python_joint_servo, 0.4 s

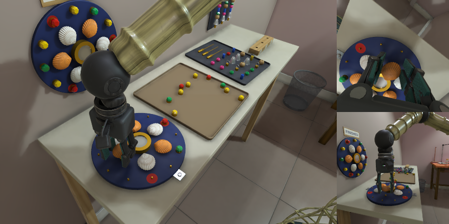R joints 112 -2 43 72 -47 -58 -38, 839 139 61, -1 1 -100, 100 -1 -1, 45. Torso joints 626. Base. Camera 630 418 523, 21 -70 -69, -93 -35 6
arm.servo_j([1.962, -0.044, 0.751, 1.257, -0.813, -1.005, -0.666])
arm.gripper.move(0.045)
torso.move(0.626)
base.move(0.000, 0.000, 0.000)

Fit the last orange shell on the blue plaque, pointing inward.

arm.servo_j([1.938, -0.053, 0.746, 1.244, -0.822, -0.985, -0.693])
arm.gripper.move(0.036)
